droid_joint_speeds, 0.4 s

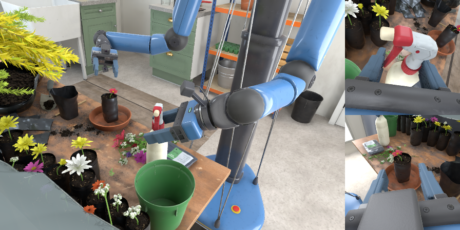R joints 63 5 84 74 -114 -107, 392 -390 148, 60 76 -24, 80 -57 17, 60. L joints -7 10 90 55 -72 119, 565 -19 162, 30 -82 -49, -92 -39 9, 61. Torso joints 735. Camera 950 281 518, -70 -46 -54, -58 81 7

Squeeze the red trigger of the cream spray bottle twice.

[0.00, 0.00, 0.00, 0.00, 0.00, 0.00, 0.37, -0.16, -0.28, 0.35, -0.43, 0.55, 0.63, 0.36, 0.000]
